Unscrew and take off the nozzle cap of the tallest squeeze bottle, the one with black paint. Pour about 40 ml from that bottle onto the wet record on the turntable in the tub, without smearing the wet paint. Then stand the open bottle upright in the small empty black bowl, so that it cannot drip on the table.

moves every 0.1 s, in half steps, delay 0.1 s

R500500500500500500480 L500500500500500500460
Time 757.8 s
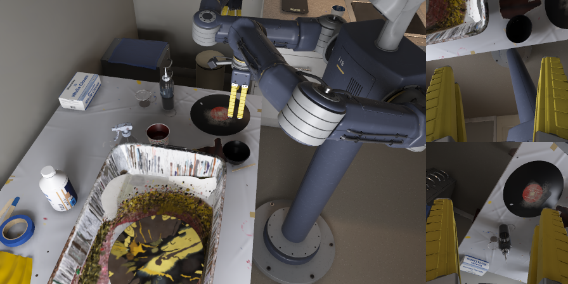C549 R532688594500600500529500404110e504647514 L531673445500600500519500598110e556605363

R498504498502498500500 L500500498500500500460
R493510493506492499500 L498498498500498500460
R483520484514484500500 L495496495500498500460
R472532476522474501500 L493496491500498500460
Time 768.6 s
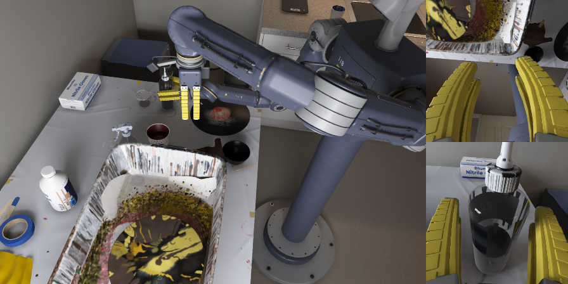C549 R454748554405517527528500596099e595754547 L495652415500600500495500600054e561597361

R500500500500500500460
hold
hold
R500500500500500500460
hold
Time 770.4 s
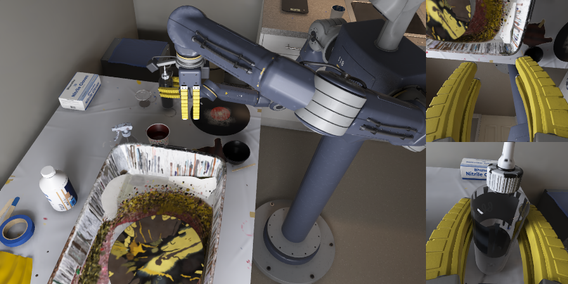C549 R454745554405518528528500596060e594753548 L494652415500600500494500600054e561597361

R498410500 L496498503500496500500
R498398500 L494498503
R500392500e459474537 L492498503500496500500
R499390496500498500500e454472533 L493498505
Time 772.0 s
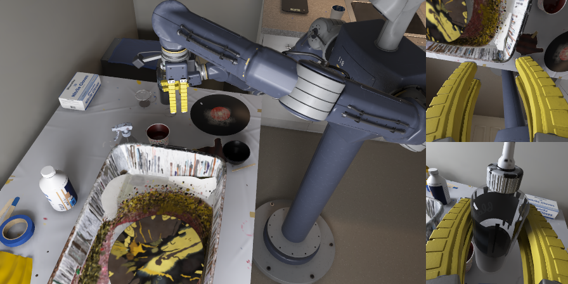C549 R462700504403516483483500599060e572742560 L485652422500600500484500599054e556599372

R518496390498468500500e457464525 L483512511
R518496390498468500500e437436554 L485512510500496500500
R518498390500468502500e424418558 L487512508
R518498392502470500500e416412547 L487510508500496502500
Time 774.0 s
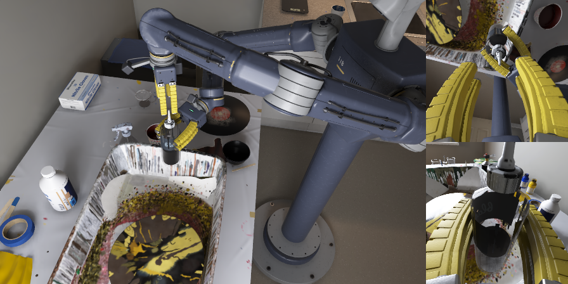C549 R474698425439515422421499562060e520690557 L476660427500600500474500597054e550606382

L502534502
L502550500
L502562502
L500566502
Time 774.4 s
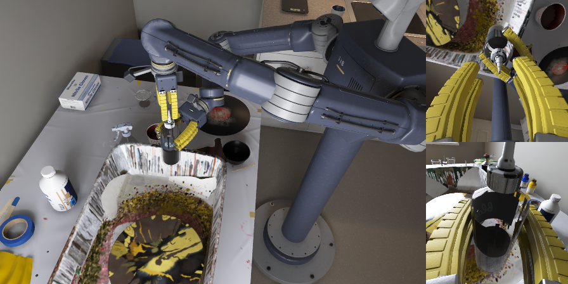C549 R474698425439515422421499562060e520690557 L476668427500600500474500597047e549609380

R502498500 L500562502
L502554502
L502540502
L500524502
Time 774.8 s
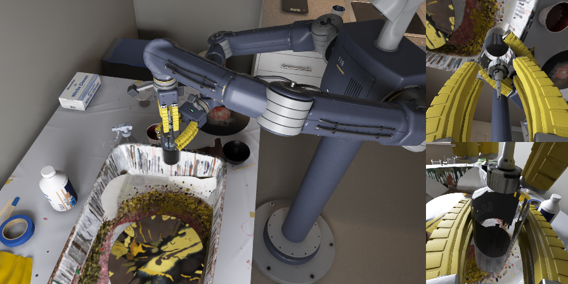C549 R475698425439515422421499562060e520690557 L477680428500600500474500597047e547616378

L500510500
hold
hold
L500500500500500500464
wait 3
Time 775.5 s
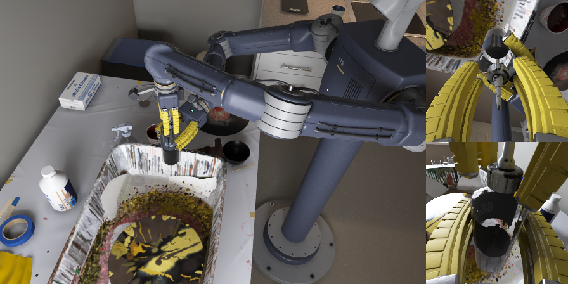C549 R475698425439515422421499562060e520690557 L477682428500600500474500597047e546618377

hold
hold
hold
hold
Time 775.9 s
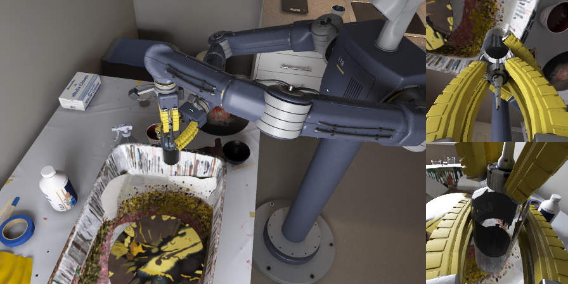C549 R475698425439515422421499562060e520690557 L477682428500600500474500597022e546618377

hold
hold
L500500500500482500500
L500500500500460500500
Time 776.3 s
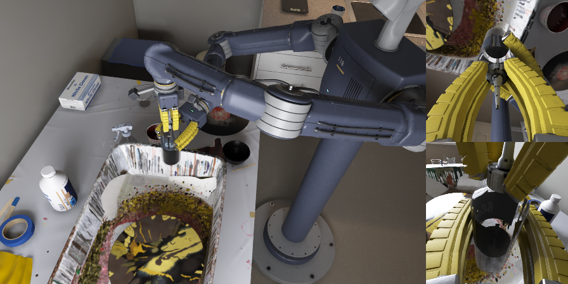C549 R475698425439515422421499562060e520690557 L477682428500600500474500597020e546618377

L500500500500430502500
L500500498500404502500
L500500498500390500500
L500500498502388500492
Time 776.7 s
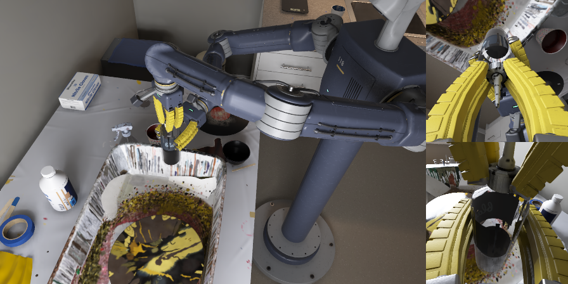C549 R475698425440516421420499560060e520689557 L477682428499600500434500575018e546618377

L500498500502390500500e497514496
L500498500500390498500
L500500500500392498500
L500500500500392500500
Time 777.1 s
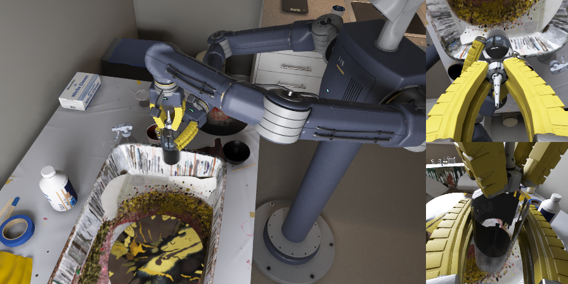C549 R475698425439516422421499562060e520690557 L477682428500600500400500504018e546620376

L500498498502390500500
L498498498502392500500
L500498500500392500500
L500500500500392500500
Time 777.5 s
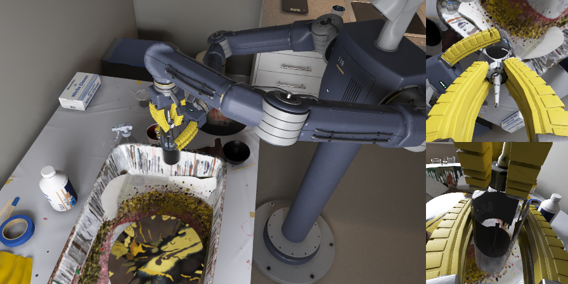C549 R474698425439516422421499561060e520689557 L477682428500600500427500432018e546622376

L500500500500390500500
L498500498500390500504e497516496
L500498500500392500500e497518496
L500500500500392500500
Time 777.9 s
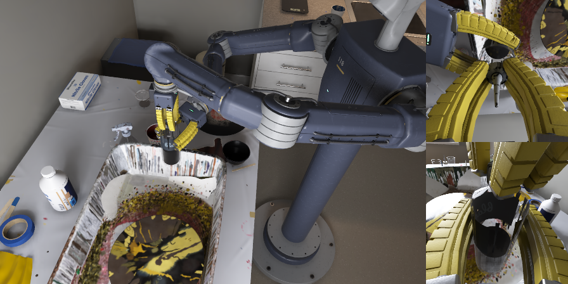C549 R474698425439516422421499561060e520690557 L477682428500600500498500400018e545624375

L500500500500392500500
L500500500500392500500
L500498498500390500500
L500498498500390498500
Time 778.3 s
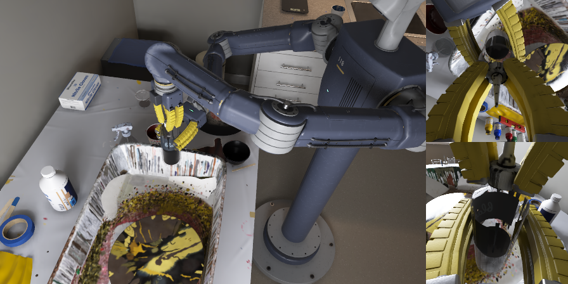C549 R475698425439516422421499561060e520690557 L477682428499600500570501429018e545627374

L500498500500392498500
R500500502 L500500500500392498500
L500500500500392500500e496522501
L500498500500392500500
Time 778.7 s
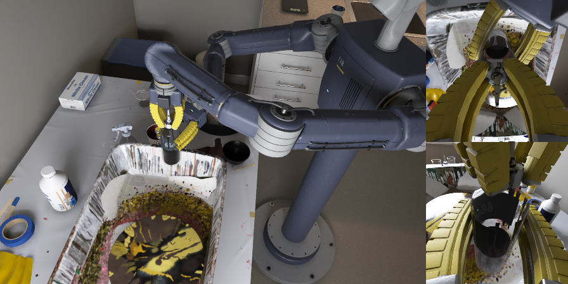C549 R475698425439516422421499561060e520690557 L477681428500600500600500500018e544629374

L500498500500390500500
L500498500500396498500
L500500500500418498500
L500500500500444500500
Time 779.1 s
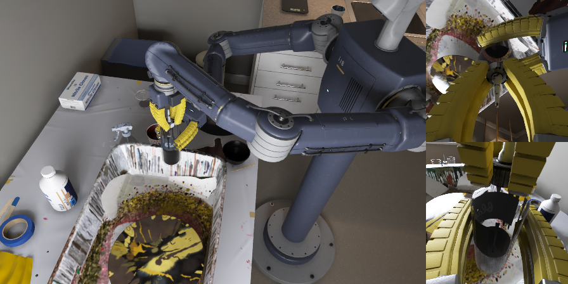C549 R475698425439516422421499562060e520690557 L477681428500600500565500576018e544634375

L500496500500470500500
L500494500
L500494500
hold
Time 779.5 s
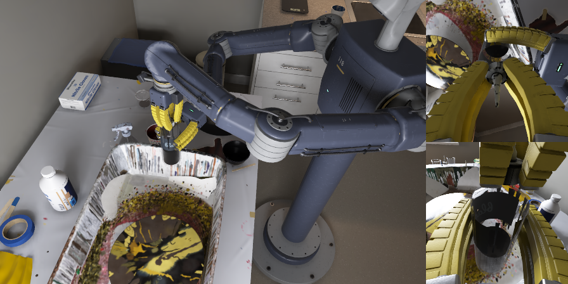C549 R475698425439515422421499562060e520690557 L477680428500600500550500587018e543634375

hold
hold
L500490500
L500478500
L504456497
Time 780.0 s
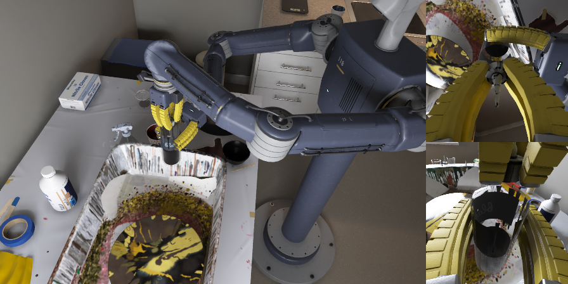C549 R475698425439515422421499562060e520690557 L477680428500600500550500587018e544633375

L511442490500506500500
L534448469500518500500
L557466447500528500500
L572488428500536500500
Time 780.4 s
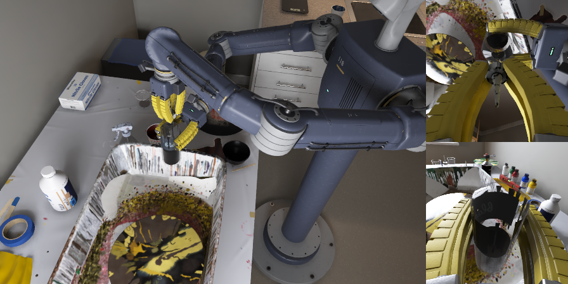C549 R475698425439515422421499562060e520690557 L480669425500600500555500584018e546626372

L578502425502538498500
L579510423502540498500
L579510423500540498500e554510403
L577510423500540498500
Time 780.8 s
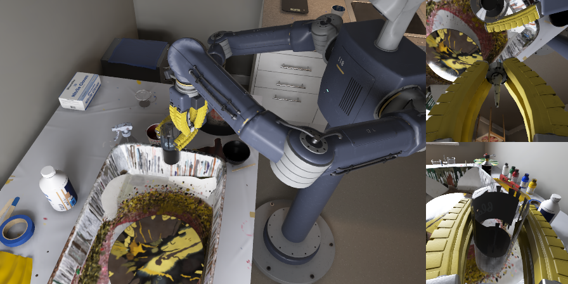C549 R475698425439515422421499561060e520690557 L495669410499600500575501566018e555625349

R500498498 L577512423499540496500
R497498490 L579510423500540498500
R493496481 L579510423500540498500
R488494461e482494462 L579510423500540498500
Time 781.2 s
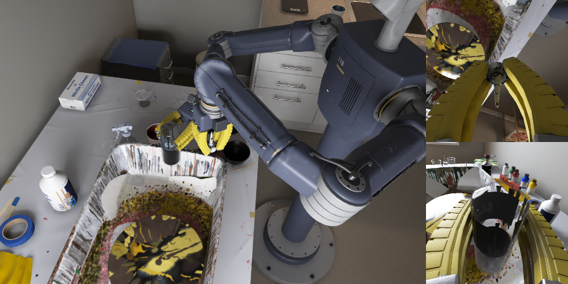C549 R474698424439515422421499561060e520690555 L514671392499600500592501538018e573627326

R481494442502500502500e473486443 L577512423500540498500
R476492423507500507500e466476422 L578516425500540498500
R473492413512500512500e462464413 L576524428500538498500
R473492419519498521500e465454414 L567544435500534498500
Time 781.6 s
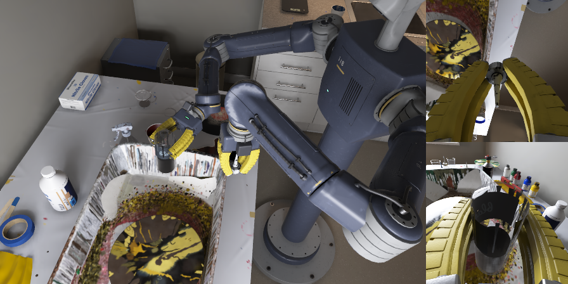C549 R470697413439516422421496561060e515688545 L528673377499600500599501513018e586628314

R478496433526496526500 L553566447500528500500
R482502450531496530500 L534588469500518500500
R488506459533496529500 L518602483500508498500
R488512461533496529500 L507608495
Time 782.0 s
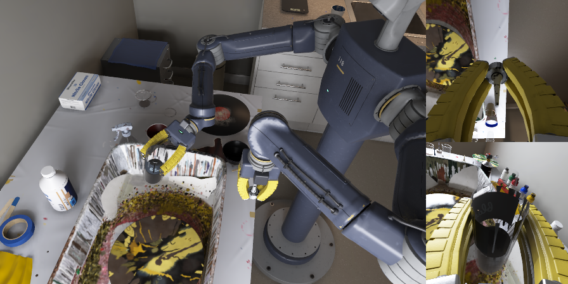C549 R465697398438518424423471557060e509679529 L539686366499600500600501493018e599635304

R486520460533496529500 L502608498
R485528458533496529500 L500606500500500502500
R485534454533496529500 L500606500
R484540450533496529500e499476427 L500608500
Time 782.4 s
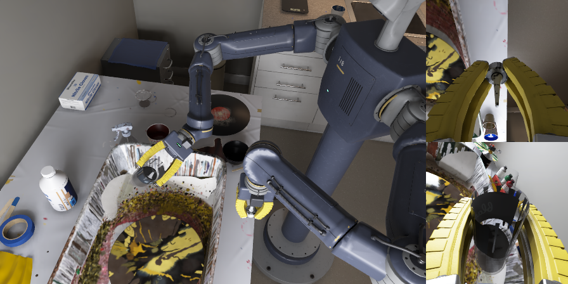C549 R462701389436522427431443544060e506672517 L540709365501600500600499492018e599648303

R484544448533496529500e502480421 L500608500
R484548446533496529500e508488418 L500606500
R483552442533496529500e513494411 L500606500
R483556440535496529500 L500608500
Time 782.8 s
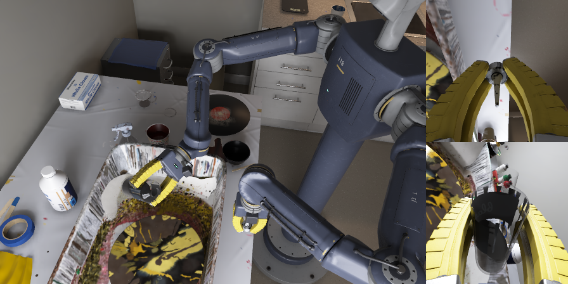C549 R459710378433524430445421526060e507669501 L540732366501600500600499492018e599661304

R481556442534498527500 L500608500
R482552448532498525500 L500606502
R487546453528498522500 L500604500
R491534467519498517500 L500590500e498544514
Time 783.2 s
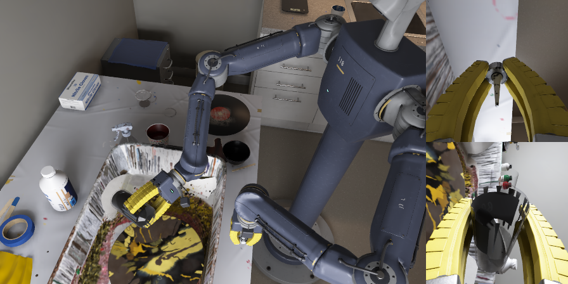C549 R454722366430526434462408504060e512670482 L540755366501600500600499492018e599675307

R495522479512500510500 L500574500
R497510492 L498552500
R500502498502500502500 L500536500
R500500502 L502522500
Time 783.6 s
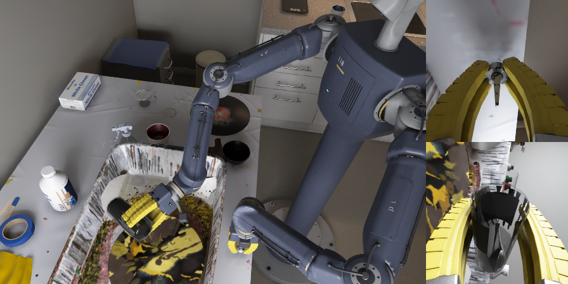C549 R453727361428526436470405495060e515673473 L540772366500600500600500492018e599683310

L500516500500500500528
R500500500502500500500 L500510500
hold
hold
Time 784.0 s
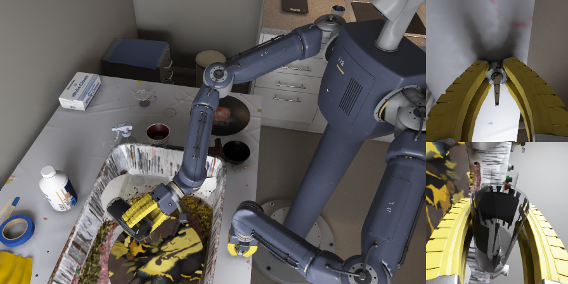C549 R453727361428527436470405494060e515673473 L540776366500600500600500492018e599686310

hold
hold
hold
hold
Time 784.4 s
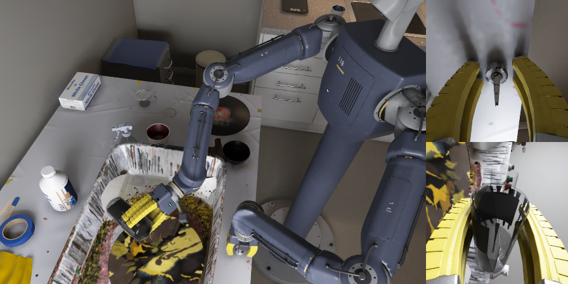C549 R453727361428527436470405494060e515673473 L540775366500600500600500492046e599686310

hold
hold
hold
R500502500505500505500 L500490500
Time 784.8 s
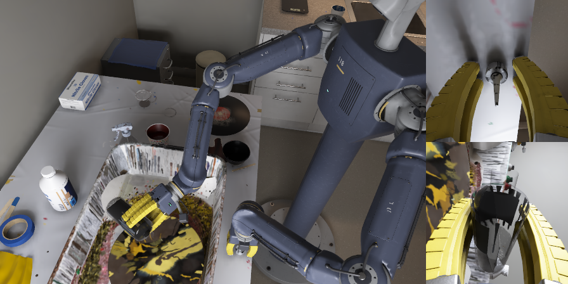C549 R453727361428527436470405494060e515673473 L540775366500600500600500492046e599686310

R500504500507500509500 L500476500
R502504500512500514500 L500454500
R502502502517500520500 L500434500
R502500500519500521500e506506489 L500410500
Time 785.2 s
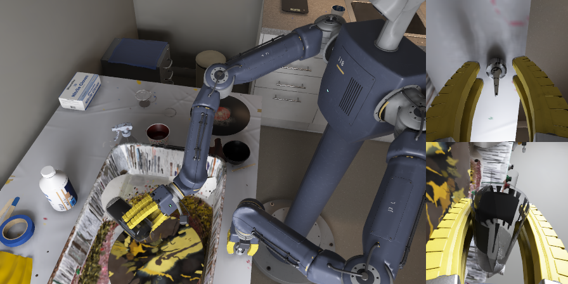C549 R453728361427526437475404489060e516673472 L540771366500600500600500492046e599683309

R502498498517500522500e507516495 L500396500
R502498498515500516500e506516497 L500390498
R502498500510500511500e504510497 L503392495
R502498500505500507500 L510392486
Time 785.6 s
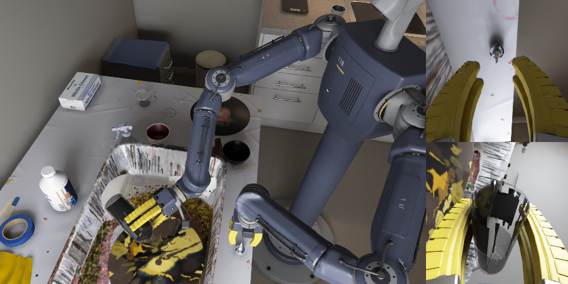C549 R453728361423523440489403477060e517675470 L540750365500600500600500492046e600671306

L517394477
R500498500500500500500 L527400464500500500500
L535408454
L544418443
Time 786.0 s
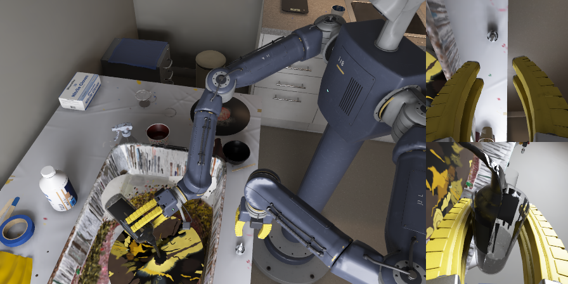C549 R453728361423522441492403475060e518676470 L544727361499600500600501492046e605659301

L549430434e579450472
L556442427
L557450424
L552460431
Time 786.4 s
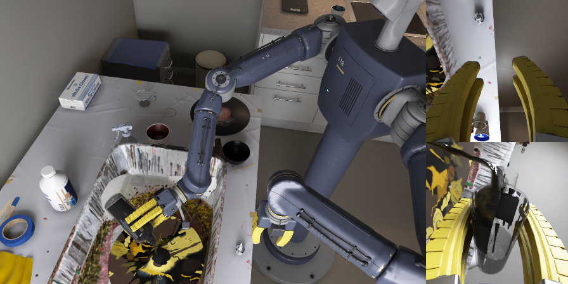C549 R453728361423522441491403475060e517675470 L554712347499600500600501492046e623649295

L542468443
L528478461
L517486477
L506494489
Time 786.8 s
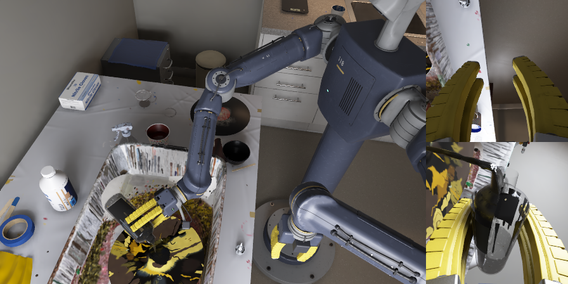C549 R453728361423522441491403475060e517675470 L563705335499600501600501492046e638646292

L503498495
hold
hold
hold
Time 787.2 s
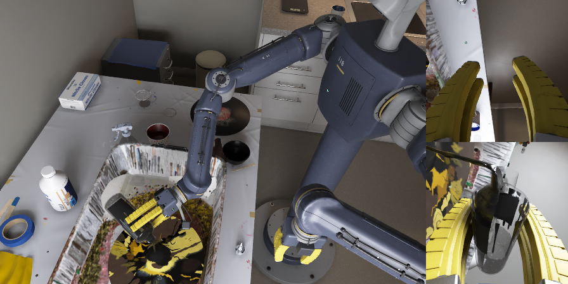C549 R453728361423522441491403475060e518675470 L564704334500600500600500492046e640646292

hold
hold
R500500500500500500500
R500500500495500495500
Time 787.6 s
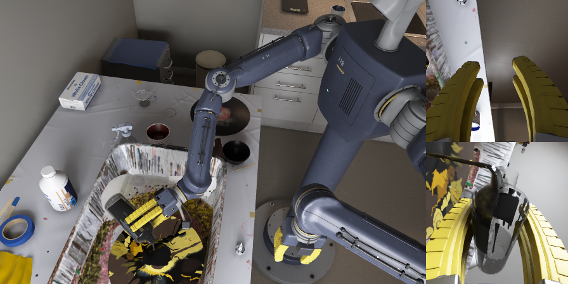C549 R453728361423522441491403475060e518675470 L564704334500600500600500492046e640646292

R498500502490500487500
R498500502483500480500
R498498502478500475500
R500492500476500473500
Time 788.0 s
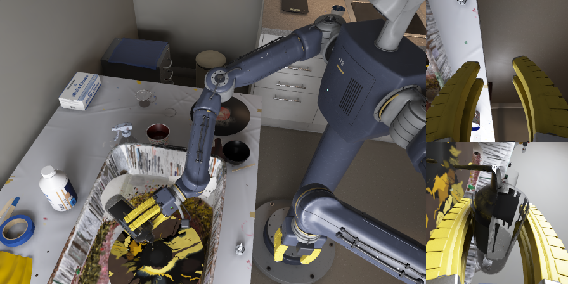C549 R453728361424524439483403483060e517677472 L564704334500600500600500492046e640646292

R500482500476500473500
R502480500480498477500e491494520
R500484502485498482500e490486514
R502490500491500491500e495488505
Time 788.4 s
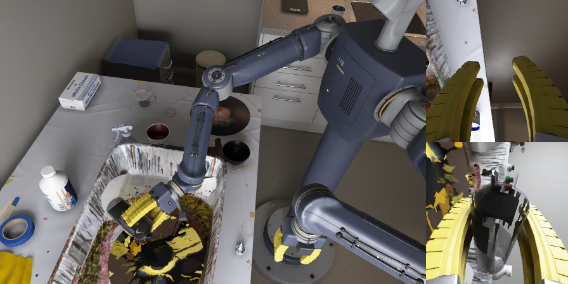C549 R453726361430528435464407499060e515678477 L564704334500600500600500492046e640646292

hold
hold
hold
hold
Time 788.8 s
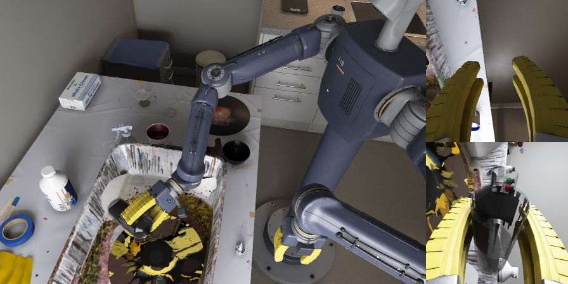C549 R453725361431528433460408503060e515677478 L564704334500600500600500492046e640646292

hold
hold
hold
hold
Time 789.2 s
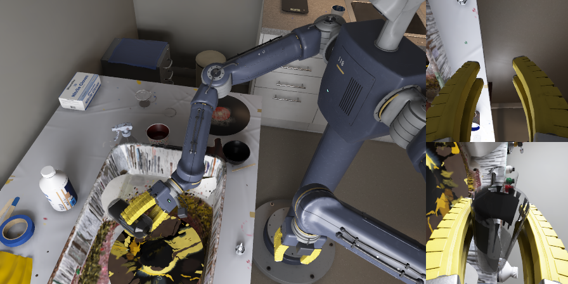C549 R453725361431528433460408503060e515677478 L564704334500600500600500492046e640646292

hold
hold
hold
hold
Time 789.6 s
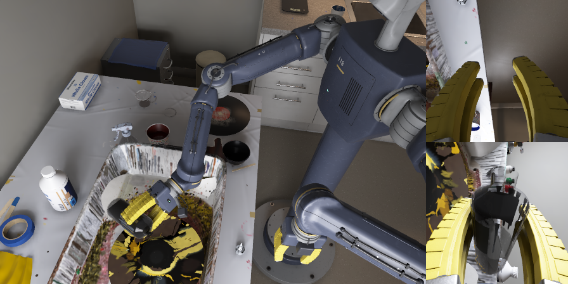C549 R453725361431528433460408503060e515677478 L564704334500600500600500492046e640646292

hold
hold
R505492505497500496500
R510482515493502491500
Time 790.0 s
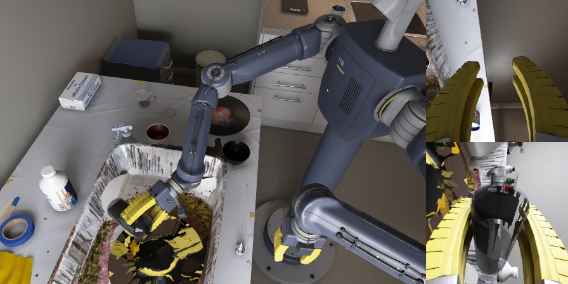C549 R453725361431528433460408503060e514676479 L564704334500600500600500492046e640646292

R521470529483504484500
R530458538474504478500
R538448549467504473500
R545442554463504469500e481506590
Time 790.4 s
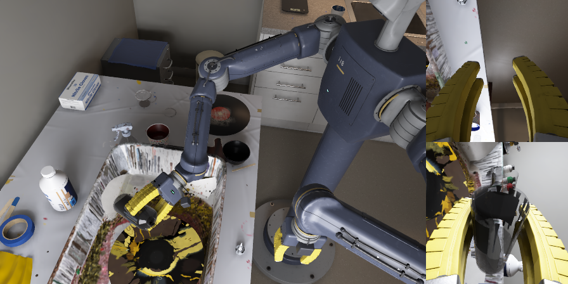C549 R458717367433527431448416518060e510676492 L564704334500600500600500492046e640646292

R550442561463504467500e486510595
R553442567463502467500e491516599
R558448574465500469500e495518602
R562454577469496470500e500514603
